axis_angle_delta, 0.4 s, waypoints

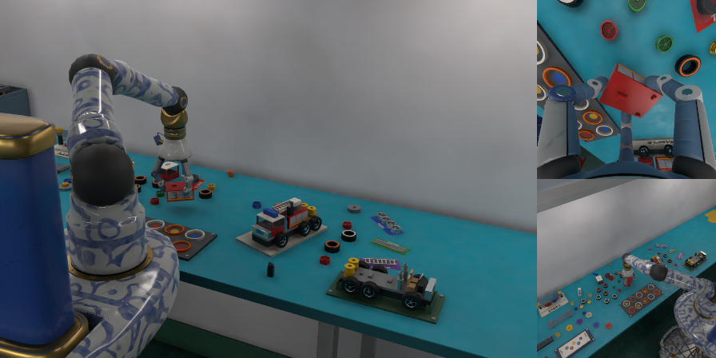R 621 154 73, 0 0 -100, 52 -85 0, 60, tips 0 -37 146, 33 19 146, -34 19 146. Base. Camera -778 -595 757, 87 30 -39, 33 -94 2

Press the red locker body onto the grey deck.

position: -2.7 -7.0 7.6; rotation: -0.18 0.12 -0.98 1.5; gripper: 4.5; thumb: 0.0 1.3 -0.4; index: -1.6 -0.9 -0.6; middle: 1.6 -0.9 -0.5
